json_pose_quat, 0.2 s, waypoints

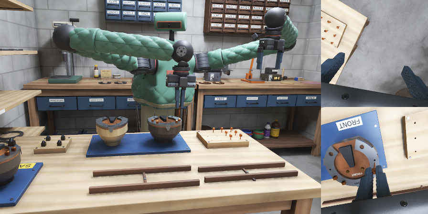R 704 -298 989, 4 -3 -100, 28 96 -2, 8. L 734 147 1141, 0 0 -100, 0 100 0, 110. Base. Camera 1479 -757 1198, -87 42 -24, 43 90 2
{"right": {"position": [0.704, -0.298, 0.989], "rotation": [0.022, 0.141, 0.990, -0.011], "gripper": 0.008}, "left": {"position": [0.734, 0.147, 1.141], "rotation": [0.001, 0.000, -1.000, -0.001], "gripper": 0.110}, "base": [0.000, 0.000, 0.000]}

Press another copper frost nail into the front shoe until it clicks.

{"right": {"position": [0.704, -0.297, 0.983], "gripper": 0.000}}
